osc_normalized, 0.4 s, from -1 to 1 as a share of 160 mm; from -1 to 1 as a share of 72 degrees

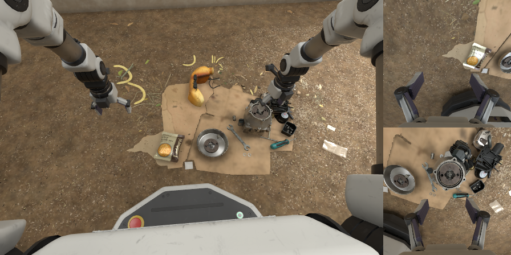R 569 -360 240, 1 0 -100, 26 -97 0, 80. L 563 248 271, 0 0 -100, 0 -100 0, 96. Camera 120 -6 900, 49 -4 -87, -8 -100 0

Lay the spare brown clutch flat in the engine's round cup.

[-0.075, 0.002, 0.078, 0.000, 0.000, 0.000, -0.66, 0.000, 0.000, 0.000, 0.000, 0.000, 0.000, -1.00]
